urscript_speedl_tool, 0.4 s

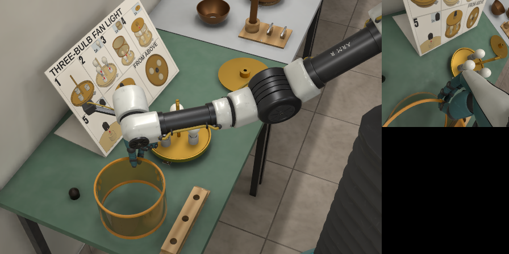R -150 984 763, -7 92 -40, 15 40 90, 0, tips 15 37 124, 24 52 126, 6 53 124, -10 40 62, -21 40 55. Base. Camera 1115, -1 75 66, 100 1 0

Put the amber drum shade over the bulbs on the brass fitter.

speedl(in_tool([0.001, -0.018, -0.038, 0.00, 0.00, 0.00]), a=5)
rq_move(255)
set_thumb([0.000, 0.000, 0.000])
set_index([0.000, 0.000, 0.000])
set_middle([0.000, 0.000, 0.000])
set_ring([0.000, 0.002, -0.010])
set_little([-0.002, 0.001, -0.007])
set_base([0.000, 0.000, 0.000])
